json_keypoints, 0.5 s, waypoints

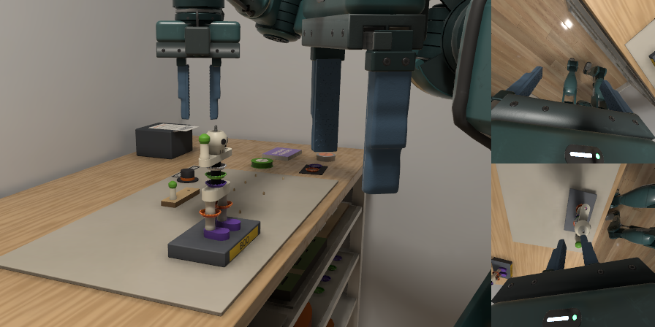R 434 -204 1063, 1 0 -100, -99 10 -1, 28. L 348 182 1084, 0 0 -100, 0 -100 0, 110. Base. Camera 471 535 1165, -13 -96 -24, -99 14 0
{"right": {"points": [433.2, -204.2, 1183.1, 458.0, -206.2, 1063.3, 409.9, -201.4, 1063.0]}, "left": {"points": [348.1, 182.0, 1204.3, 348.1, 116.9, 1084.4, 348.0, 246.9, 1084.3]}, "base": [0.0, 0.0, 0.000]}

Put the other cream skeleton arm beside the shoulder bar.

{"right": {"points": [457.7, -318.5, 1133.1, 482.6, -320.7, 1013.3, 434.4, -315.8, 1013.0]}, "left": {"points": [348.2, 181.8, 1204.7, 348.2, 116.8, 1084.7, 348.2, 246.8, 1084.7]}, "base": [-0.6, 0.3, 0.000]}
